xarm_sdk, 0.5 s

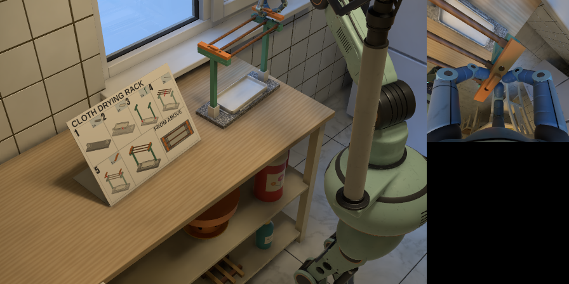R 606 -250 312, -2 -2 -100, 5 -100 1, 19, tips 0 -23 132, 11 9 131, -12 9 130. Base. Camera -475 1180 1289, 51 -54 -67, -72 -69 0
arm.set_servo_cartesian([606.2, -249.7, 312.3, 179.2, 1.3, 3.0])
arm.set_gripper_position(116)
arm.move_thumb(0.0, -23.4, 132.2)
arm.move_index(11.2, 9.2, 130.6)
arm.move_middle(-12.1, 9.1, 130.2)
base.move(0.0, 0.0, 0.0)

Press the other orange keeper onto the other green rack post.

arm.set_servo_cartesian([607.5, -249.3, 307.2, 178.7, 0.8, 3.0])
arm.set_gripper_position(24)
arm.move_thumb(0.0, -12.6, 126.0)
arm.move_index(11.0, 0.5, 128.5)
arm.move_middle(-13.1, 1.3, 128.3)
